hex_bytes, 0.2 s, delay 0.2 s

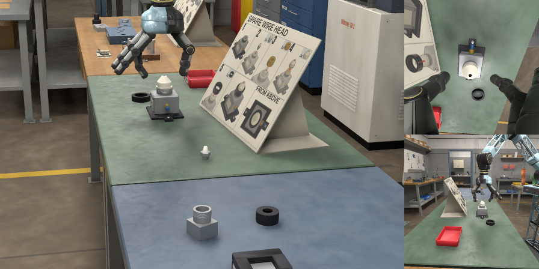R -103 431 1799, 0 100 0, -97 0 -26, 86, tips 0 -59 176, 30 124 157, 0 51 178, -30 125 157. Camera 1436, 0 32 95, 100 -1 0

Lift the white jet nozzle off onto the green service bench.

7FB7FA8078008008007508007978028008337CD80091F8338008337CD
